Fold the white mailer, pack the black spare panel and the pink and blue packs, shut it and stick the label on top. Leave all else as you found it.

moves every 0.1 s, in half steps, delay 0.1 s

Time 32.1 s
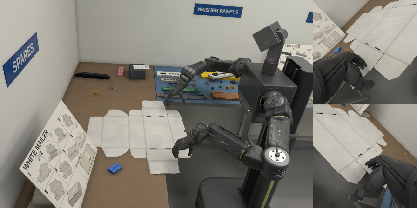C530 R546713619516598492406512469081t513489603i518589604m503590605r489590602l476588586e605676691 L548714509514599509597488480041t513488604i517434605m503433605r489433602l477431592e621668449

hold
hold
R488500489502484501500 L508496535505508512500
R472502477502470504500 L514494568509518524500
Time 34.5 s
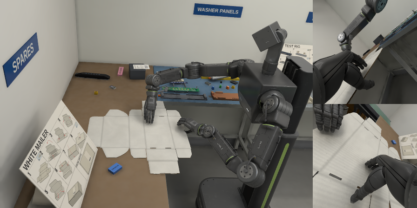C530 R511721594501599514493514401081t513489603i518589604m504590605r489590602l476588586e570673654 L556725577459579546553562441041t513488604i517434605m503433605r489433602l477431592e616707475

R502516504 L494500499
hold
Rm500501502
hold
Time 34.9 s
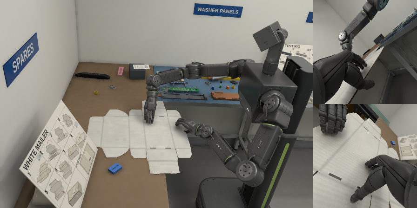C530 R511721593500599512493512401081t513490603i518589604m504589604r489590602l476588586e570673654 L554726577459579546553562441041t513488604i517434605m503433605r489433602l477431592e615706475

Rm499502502
Rm499502502
L498500499
hold
Rm499503502
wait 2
Rm498503501
hold
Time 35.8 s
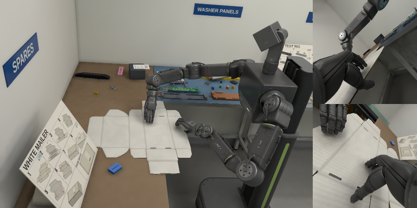C530 R511721593500599511493511401081t513489603i518589604m504589606r489590602l476588586e570674654 L554726577459579546553562441041t513488604i517434605m503433605r489433602l477431592e615706475

Rm498504500 L491490499500496500500
L479470497500490500500
L470450496500482500500
L471436495500478500500e475496516
Rm498504500 L468430495497474498500t499498500
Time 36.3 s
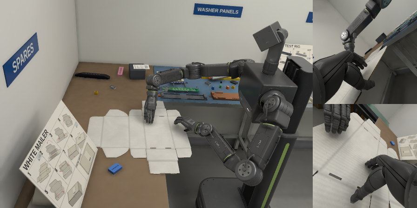C530 R511721594500599511493511401081t513489603i518589604m504589605r489590602l476588586e570674654 L552723577458579545555562443043t513489604i517434605m503433605r489433602l477431592e613706476

L461432496494470494500t498495500
L450438494492468491500t497492500
Rm499505501 L438448495491468488500t496488500
L430462494492468486500t495485500
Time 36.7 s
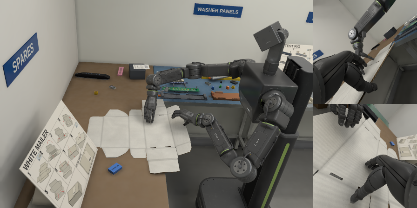C530 R511720593499599511493511401081t513489603i518589604m503589605r489590602l476588586e570673654 L547713576453581536564559451051t516497604i517434605m503433605r489433602l477431592e607706480

Rm500505501 L423474493492468486500t496484500
L422486492492470486500t497484500
L423498490492470486500t497483499e450484547
L424512488494472487500t498484499
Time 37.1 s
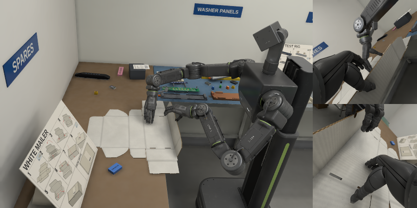C530 R511721594500599511493511401081t513489603i518589604m503590605r489590602l476588586e570674654 L534706574455586522578550462047t512493605i517434605m503433605r489433602l477431592e598704488

L427524490495474488500t499485498
L440526491496480491500
L462520494t500486498
Rm500505500 Lt500490498
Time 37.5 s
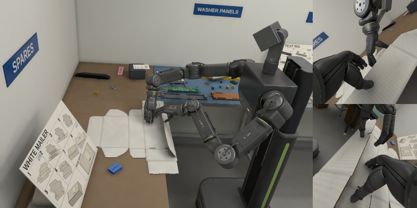C530 R511721594500599511493511401081t513489603i518589604m503590605r489590602l476588586e570674654 L523709573459590513586543473039t511486604i517434605m503433605r489433602l477431592e593703495

Lt501492499
Rm501504501
Lt500493499
L496500495t500495499i500498500m500499500r500499500l500499500
Rm501504500 L501470482501498498500t500502500i500493500m500493500r500493500l500493500
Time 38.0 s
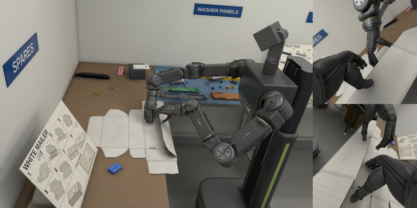C530 R511721594499599511493511401081t513489603i518589604m503590605r489590602l476588586e570674654 L521710572460591512587542474039t512485604i517434605m503433605r489433602l477431592e592702496

L510438467499496495500t500510501i500487500m500488500r500487500l500490498
L521416447498498492500t499518501i500484500m500484500r500486500l500489496
Rm500503500 L535418430495504493500t499520500i500484499m500483500r500483500l501492496e491442432
L549444411494514494500t499518497e515434393
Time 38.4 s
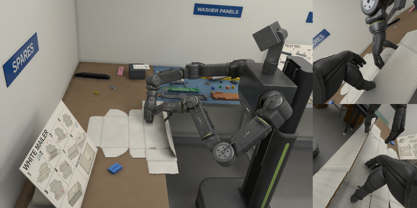C530 R511721594500599511493511401081t513489603i518589604m504591605r489590602l476588586e570674654 L523702568462592511589540475061t513495605i517421606m503422605r489421603l477423591e590699494

R505512499 L562474393491522495500t500509498e551438368
R504494498506502497500 L571498381491528495500l499495498
R504476493506504497500m500503501e491478495 L575508377491530495500l499495498
R516472472504518498500m500503501e495476504 L578510376491530495500l498494497
